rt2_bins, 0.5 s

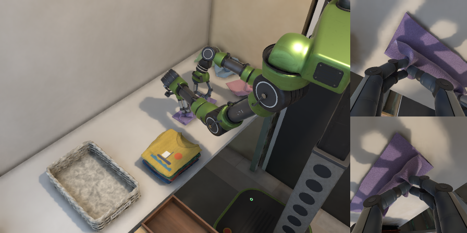R 555 -130 872, -36 7 -93, -70 -69 21, 0, tips 0 -6 141, 12 8 144, -12 7 144. L 561 7 871, -37 -4 -93, 45 -88 -15, 0, tips 0 6 142, 12 -8 145, -12 -7 145. Base. Camera -140 978 2050, 44 -54 -72, -77 -64 1

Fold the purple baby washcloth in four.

0 116 129 147 127 107 128 255 128 128 128 128 128 128 128 128 128 117 128 147 126 106 128 255 128 128 128 128 128 128 128 128 128 128 128 128
